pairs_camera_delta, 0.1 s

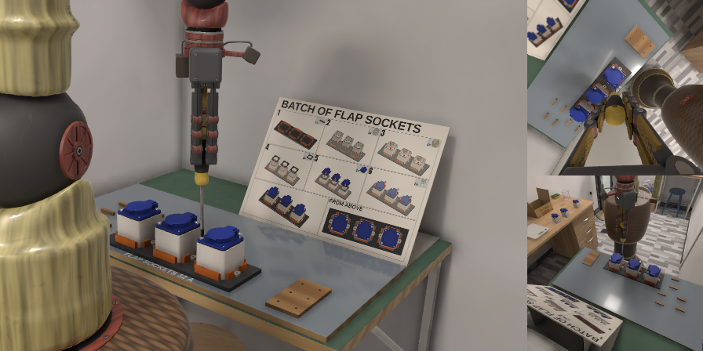R -106 -46 1096, -4 95 31, 17 32 -93, 31. Camera 559, 5 -95 -31

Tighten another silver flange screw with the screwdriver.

position x=+0 y=+1 z=+0 rotation rx=+0.9 ry=-21.2 rz=-7.0 grip=-9
